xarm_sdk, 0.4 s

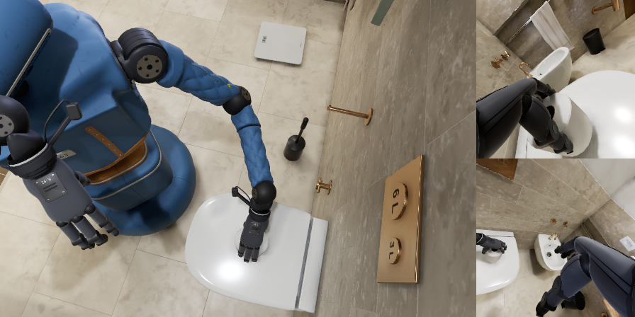R 431 28 590, 0 0 -100, 100 0 0, 96, tips 17 -13 122, 29 106 123, 6 107 125, -18 107 121. L 590 283 114, 9 -7 -99, -71 70 -11, 88, tips 16 7 123, 28 -95 126, 6 -99 125, -17 -95 121. Camera 681 200 1168, -32 18 -93, 50 86 -1
right.set_servo_cartesian([431.0, 28.2, 589.7, -179.8, 0.1, 90.0])
right.set_gripper_position(850)
right.move_thumb(16.8, -12.7, 121.9)
right.move_index(29.1, 105.9, 123.5)
right.move_middle(5.6, 107.0, 124.6)
right.move_ring(-18.0, 106.8, 121.1)
left.set_servo_cartesian([589.8, 283.4, 114.2, -173.6, 0.6, -134.7])
left.set_gripper_position(779)
left.move_thumb(16.1, 7.5, 122.5)
left.move_index(27.9, -94.6, 126.0)
left.move_middle(5.6, -99.4, 124.8)
left.move_ring(-16.9, -95.3, 120.7)

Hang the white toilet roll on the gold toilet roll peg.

right.set_servo_cartesian([430.8, 28.1, 589.7, -179.8, 0.1, 90.0])
left.set_servo_cartesian([548.5, 328.1, 164.8, -169.3, 12.4, -130.7])
left.set_gripper_position(621)
left.move_thumb(17.1, -19.2, 126.6)
left.move_index(26.8, -75.9, 124.9)
left.move_middle(5.6, -84.6, 123.7)
left.move_ring(-16.4, -89.8, 120.7)
